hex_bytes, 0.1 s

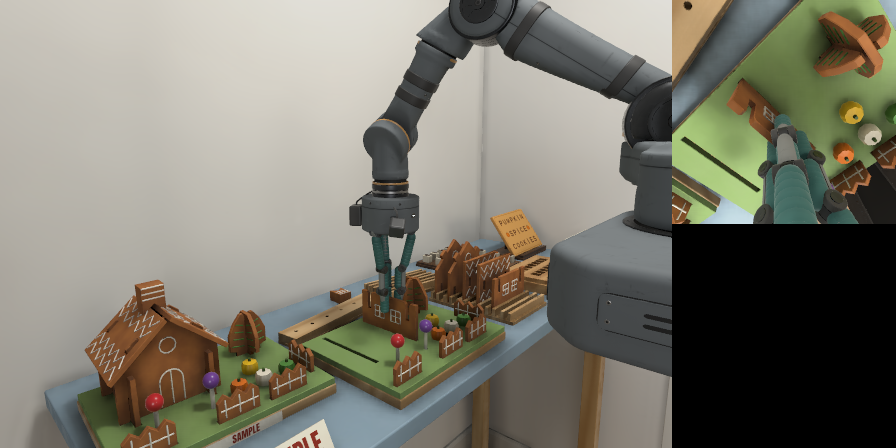R 87 304 781, -2 100 0, 73 1 68, 13. Base. Camera 381, -1 19 98, 100 4 0

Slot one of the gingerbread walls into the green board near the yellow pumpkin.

8027FE7E6800800800EF9800800800
